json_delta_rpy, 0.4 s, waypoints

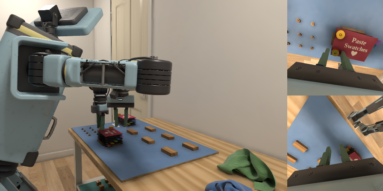R 340 -181 142, 0 0 -100, -86 51 0, 28. L 330 42 78, 0 0 -100, -1 -100 0, 36. Base. Camera -22 -947 358, 52 85 -11, 85 -53 1

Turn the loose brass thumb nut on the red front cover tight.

{"right": {"position": {"x": -0.3, "y": 0.7, "z": 0.0}}, "left": {"position": {"x": 3.2, "y": 33.7, "z": 33.6}, "rotation": {"roll": 0.0, "pitch": 0.1, "yaw": 0.2}}, "base": {"forward": 0.2, "left": 0.4, "turn_left": 0.0}}
